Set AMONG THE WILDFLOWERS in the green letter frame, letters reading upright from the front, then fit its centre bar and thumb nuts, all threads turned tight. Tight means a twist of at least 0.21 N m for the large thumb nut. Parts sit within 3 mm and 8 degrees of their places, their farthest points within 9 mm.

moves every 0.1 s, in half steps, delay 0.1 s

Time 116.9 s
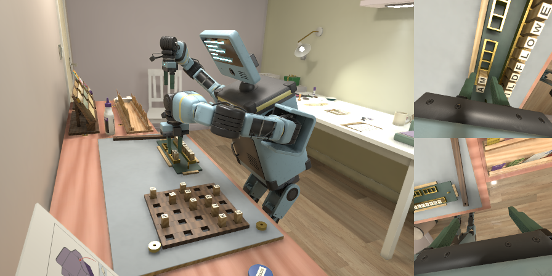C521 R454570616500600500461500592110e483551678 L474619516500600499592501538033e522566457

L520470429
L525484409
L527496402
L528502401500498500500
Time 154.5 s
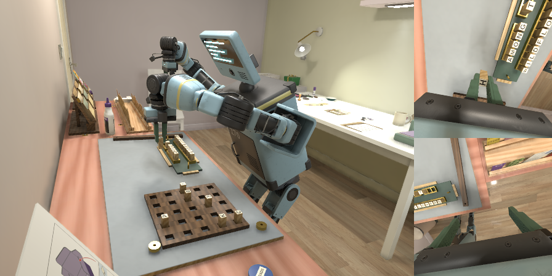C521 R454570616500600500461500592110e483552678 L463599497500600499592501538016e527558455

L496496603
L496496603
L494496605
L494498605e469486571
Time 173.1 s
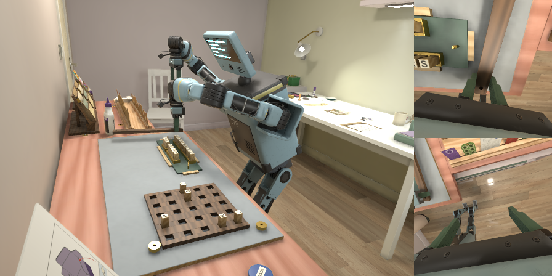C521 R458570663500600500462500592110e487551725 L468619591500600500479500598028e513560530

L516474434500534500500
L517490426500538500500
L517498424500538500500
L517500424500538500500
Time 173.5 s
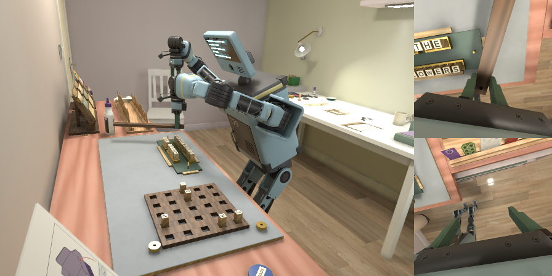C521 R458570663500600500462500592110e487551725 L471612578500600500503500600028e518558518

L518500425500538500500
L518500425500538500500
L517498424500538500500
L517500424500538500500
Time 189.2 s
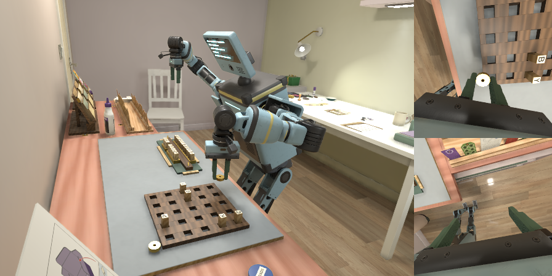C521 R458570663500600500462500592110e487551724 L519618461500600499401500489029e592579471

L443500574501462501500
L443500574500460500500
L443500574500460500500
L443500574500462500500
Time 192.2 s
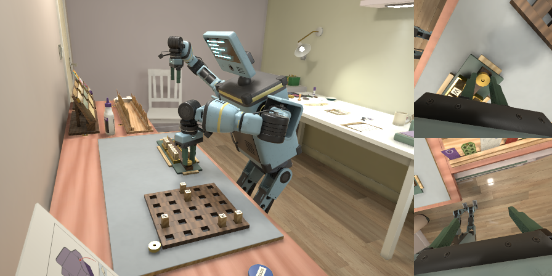C521 R458570663500600500462500593110e487551724 L490623498500600499432499427029e563575475

L500502500500590500500
L500502500500604500500
L500502500500606500500e500500500
L500502500500608500500
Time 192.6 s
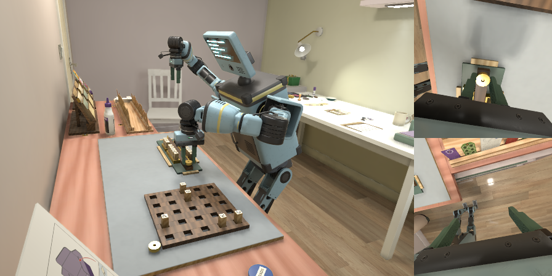C521 R458570663500600500462500592110e487551724 L490623498500600499402500481029e563576475

L501502501500608500500
L501502501500606500500
L501502501500606500500
L503502500500608500500e500498500
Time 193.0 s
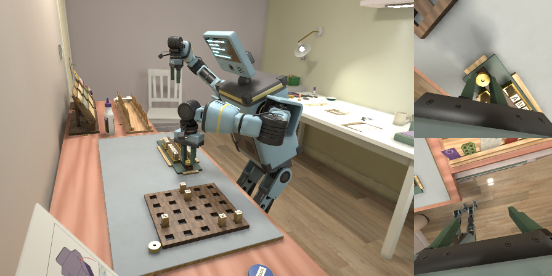C521 R458570663500600500462500592110e487551725 L490623498500600499418500558029e563577475

L503502500500608500500
L503502500500606500500
L503502500500606500500
L503502500500606500500
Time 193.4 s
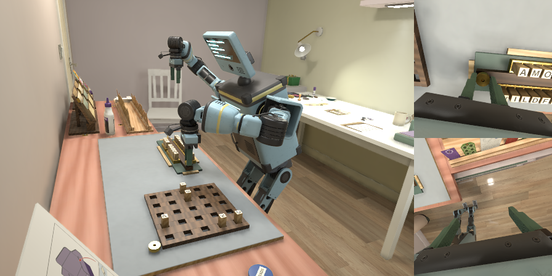C521 R458570663500600500462500593110e487551724 L490623498500600499485501599029e563577475

L503502500500606500500e500500500
L503502500499608499500
L503502497499608499500
L503502497499606499500
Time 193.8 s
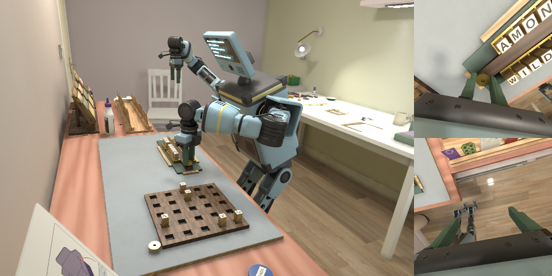C521 R458570663500600500462500592110e487551724 L490623498499600499561501579029e562578475

L503502497499606499500e500502500
L503502497499606499500
L501502499500606500500
L501504499500606500500
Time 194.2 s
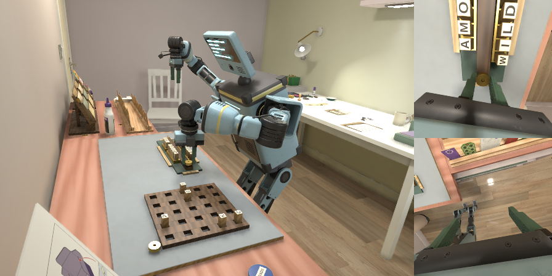C521 R458570663500600500462500592110e487551724 L490623498500600499599501511029e562579475

L501504499499608499500e500498500
L500504497499608499500
L500504497500606500500
L500504497500606500500
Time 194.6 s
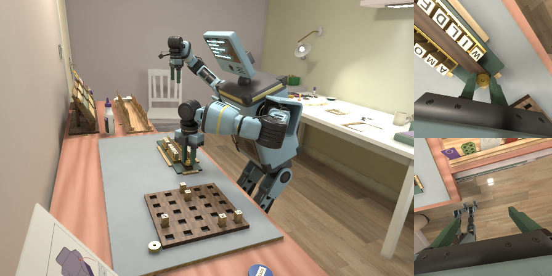C521 R458570663500600500462500592110e487551724 L490623498500600499576500435028e562579475

L500504497500606500500
L500504497500606500500e500498500
L499504499500600500500
L500504500500562500500
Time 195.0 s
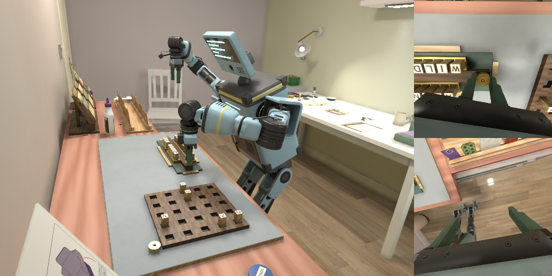C521 R458570663500600500462500592110e487551724 L490623498500600499507499400028e562580475

L500504500500522500510
hold
hold
hold
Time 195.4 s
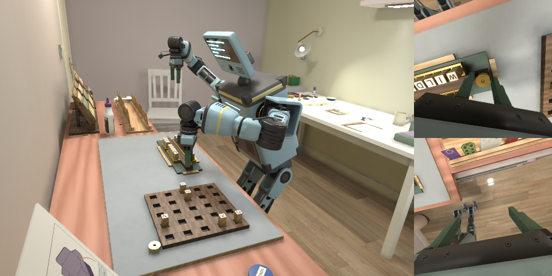C521 R458570663500600500462500593110e487552724 L490624498500600499488499401038e562581475

L500498500500492500500
L499500499500454500500
L499500499500414500500
L500500500500394500500
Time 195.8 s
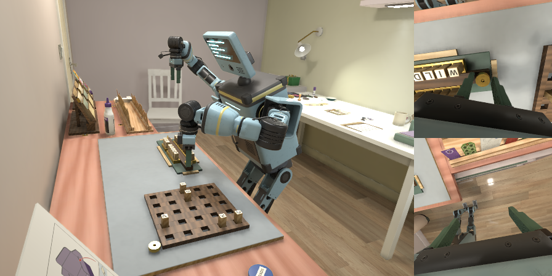C521 R458570663500600500462500592110e487551724 L490624498500600499512499401038e562581475

L500500500500392500500e499492501
L500500500500392500500
L500498500500392500500
L500502500500392500500
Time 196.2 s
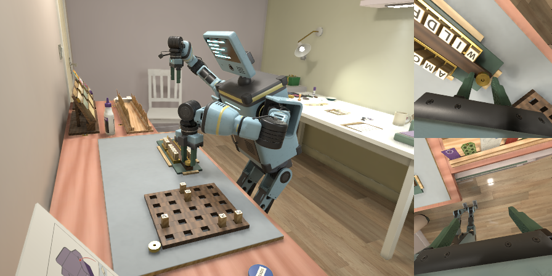C521 R458570663500600500462500592110e487551724 L490624498500600499581500441038e562580475

L500500500500390500500e503492500
L500500500500390500500
L500500500500392500500
L500500500500392500500
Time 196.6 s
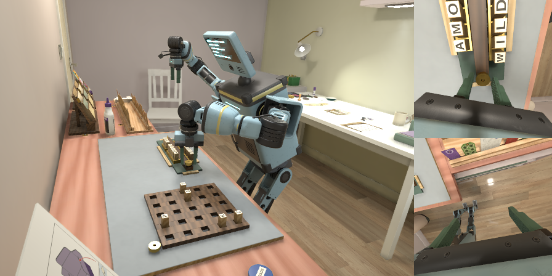C521 R458570663500600500462500592110e487551724 L490624498500600499600500509038e562579475

L500500500500390500500
L500500500500392500500e503492500
L500500500500392500500
L500498500499390501500
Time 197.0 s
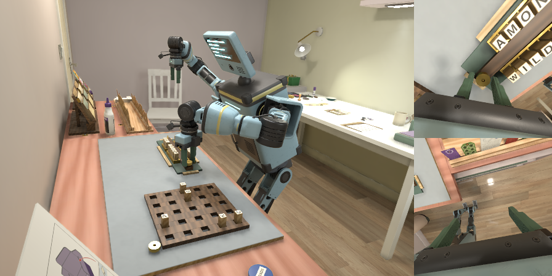C521 R458570663500600500462500592110e487551724 L490624498500600499553501585038e562578475

L500500500500390500500
L500500500500392500500
L500502500500392500500e503492500
L500500500500390500500
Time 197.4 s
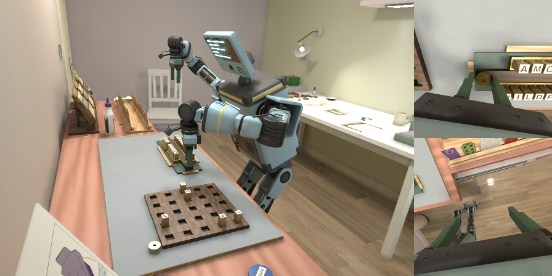C521 R458570663500600500462500593110e487551724 L490624498500600499474501597038e563578475

L500498500500390500500
L500500500500392500500
L500502500500392500500
L500500500500390500500e499492501
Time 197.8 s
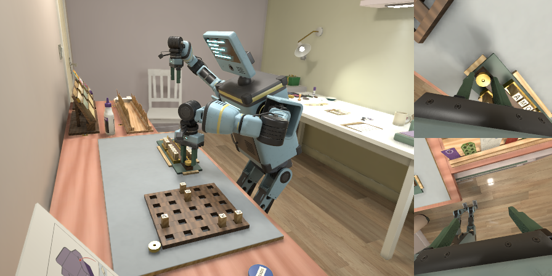C521 R458570663500600500462500592110e487551724 L490624498500600499411500546038e563577475

L500500500500390500500
L500498500500392500500
L500500500500392500500
L500500500500390500500
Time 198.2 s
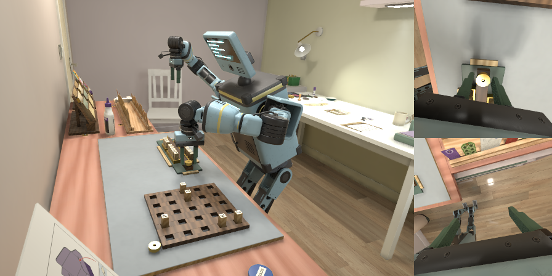C521 R458570663500600500462500592110e487551724 L490624498500600499403499476038e563576475

L500500500500398500500e503494500
L500500500500438500500
L500500500500478500500
hold
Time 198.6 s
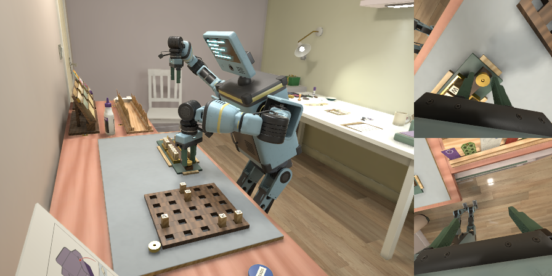C521 R458570663500600500462500592110e487551724 L490624498500600499440499420038e563575475

L500500500500500500461
hold
L500500500
hold
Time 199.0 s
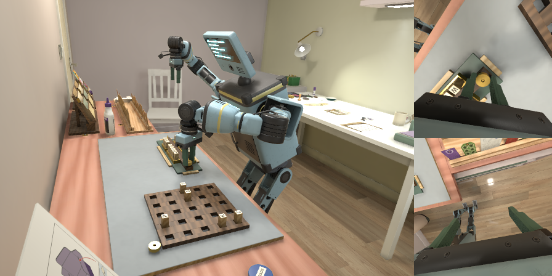C521 R458570663500600500462500592110e487551724 L490624498500600499441499420030e563575475

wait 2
L500500500500546500500
L500500500500592500500
L500500500500608500500e500500500
L500500500500608500500
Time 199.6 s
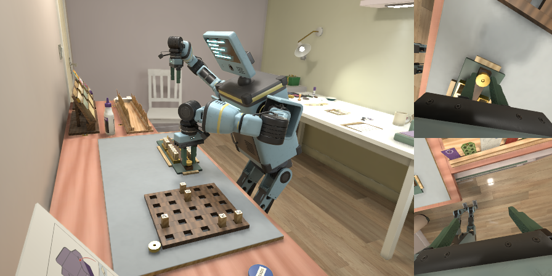C521 R458570663500600500462500592110e487551724 L490624498500600499412499452030e563576475

L500500500500608500500
L500500500500608500500
L501500501500610500500e500500500
L501500501500610500500
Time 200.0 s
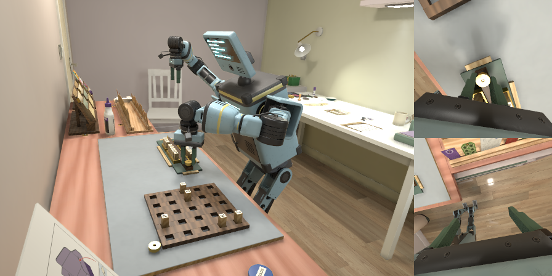C521 R458570663500600500462500593110e487551724 L490624498500600499405500532030e563577475

L503500500499610499500
L503500500499608499500
L503500500499608499500e500500500
L503500500499610499500
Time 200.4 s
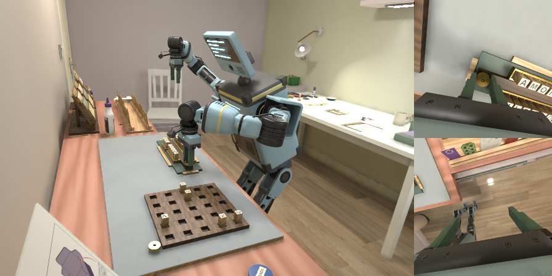C521 R458570663500600500462500593110e487551724 L490624498499600499459501591030e563578475

L503500500499610499500
L503502500499608499500
L503502500499608499500e500500500
L501502499499610499500
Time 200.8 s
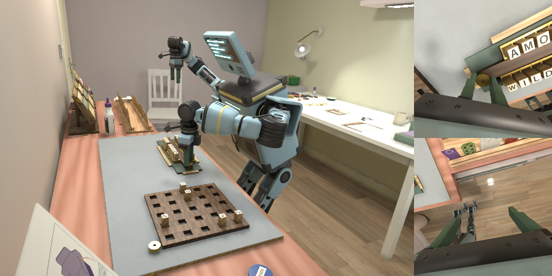C521 R458570663500600500462500593110e487551724 L490624498500600499539501592030e562579475

L501502499500610500500
L503502497500608500500
L503502497500608500500e504500499
L501502499500610500500
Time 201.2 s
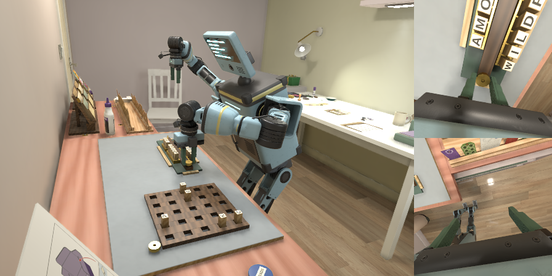C521 R458570663500600500462500593110e487551724 L490624498500600499594500534030e562580475

L501502499500610500500
L501502499500608500500
L501502499500608500500e500500500
L500502497500608500500
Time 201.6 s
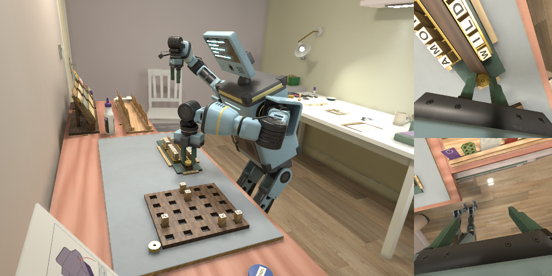C521 R458570663500600500462500592110e487551724 L490624498500600499589500454030e562580475

L500502497500610500500
L500502497500610500500
L500502497500608500500e500500500
L500502500500600500500
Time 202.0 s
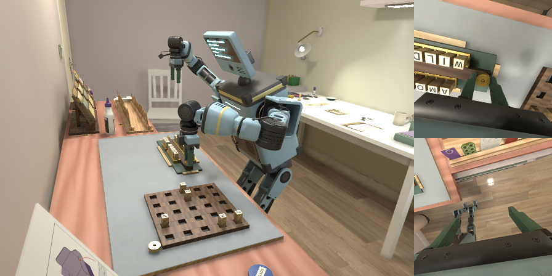C521 R458570663500600500462500592110e487551724 L490624498500600499527499404030e562581475

L500502500500564500500
L500502500500524500510
L500502500500504500509
hold
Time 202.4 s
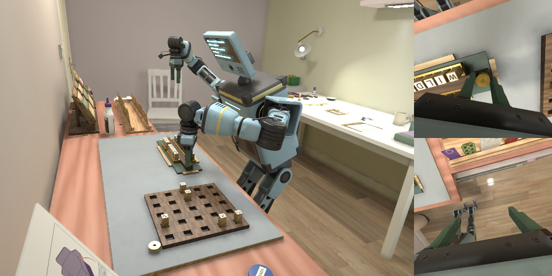C521 R458570663500600500462500592110e487551724 L490624498500600499488499401039e562581475

hold
L500500500500492500500
L500500500500454500500
L500500500500412500500
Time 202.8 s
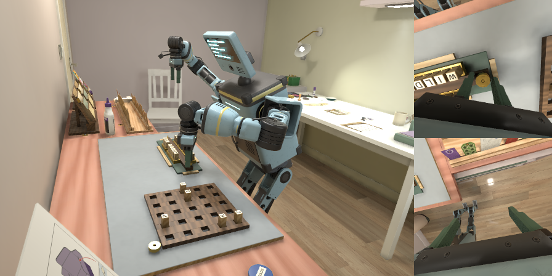C521 R458570663500600500462500592110e487551724 L490624498500600499495499400039e562581475

L500498500500394500500e503492500
L500500500500392500500
L500500500500392500500
L500500500500390500500
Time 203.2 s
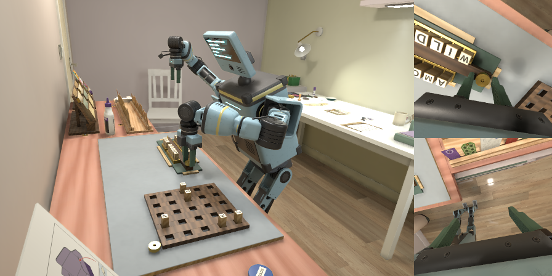C521 R458570663500600500462500592110e487551724 L490624498500600499559499419039e562580475

L499498499499390501500e503492500
L500500500499392501500
L500500500500392500500
L500502500500392500500
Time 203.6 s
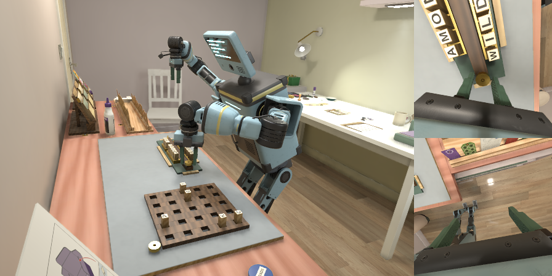C521 R458570663500600500462500592110e487551725 L490624498500600499600500498039e562579475

L500500500500390500500
L500500500500390500500e503490500
L500500500500392500500
L500498500499392501500
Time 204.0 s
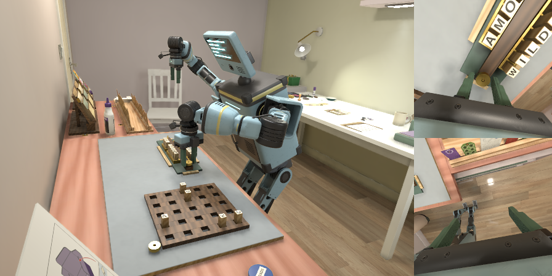C521 R458570663500600500462500593110e487551725 L490624498500600499569501572039e562579475

L500500500499392501500
L500500500500390500500
L500500500500390500500
L500500500500392500500e503492500
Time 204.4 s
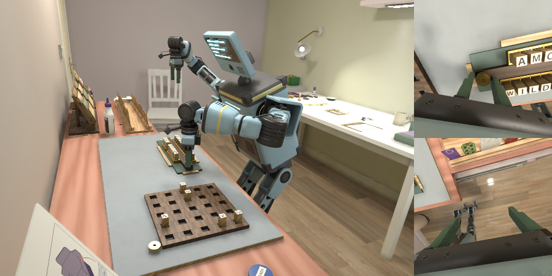C521 R458570663500600500462500593110e487551724 L490624498500600499494501600039e562578475

L500500500500392500500
L500500500500390500500
L500500500500390500500
L500500500500392500500e499492501
